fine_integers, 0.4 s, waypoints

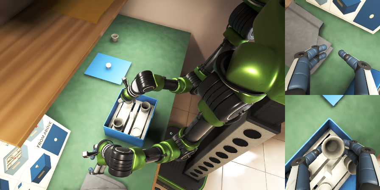R 445 130 115, 23 -33 -91, -54 -82 16, 42, tips 0 -29 145, 12 31 146, -12 28 146. L 398 498 141, 36 31 -88, 64 -77 -1, 30, tips 0 24 145, 12 -23 147, -12 -23 146. Base. Camera 183 618 934, 21 -54 -81, -88 -47 9
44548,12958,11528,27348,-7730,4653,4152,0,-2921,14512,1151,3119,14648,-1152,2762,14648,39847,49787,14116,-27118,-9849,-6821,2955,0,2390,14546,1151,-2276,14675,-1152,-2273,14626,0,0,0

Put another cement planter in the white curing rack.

44603,12949,9779,27397,-7738,4654,2676,0,-1280,14064,1151,1644,14350,-1152,1495,14355,39836,49798,14121,-27109,-9843,-6827,2933,0,2348,14544,1151,-2277,14669,-1151,-2198,14615,-8,7,0
